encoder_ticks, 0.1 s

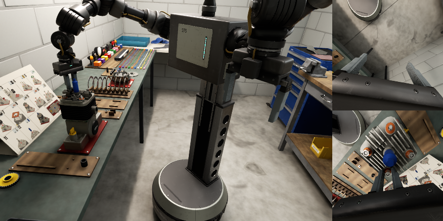R joints 113 15 -131 72 -64 32 -142, 637 -231 1063, 0 0 -100, 95 32 0, 21. L joints -20 135 20 103 -72 39 126, 439 485 1226, 0 0 -100, 0 100 0, 110. Torso joints 796. Base. Camera 866 689 1442, -57 -66 -49, -77 63 5
3335,2219,561,2862,1323,2406,427,21,1823,3588,2276,3222,1230,2493,3480,110,796,0,0,2048

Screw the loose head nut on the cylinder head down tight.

3337,2218,554,2864,1330,2410,398,0,1823,3588,2276,3222,1231,2493,3480,110,796,0,0,2048
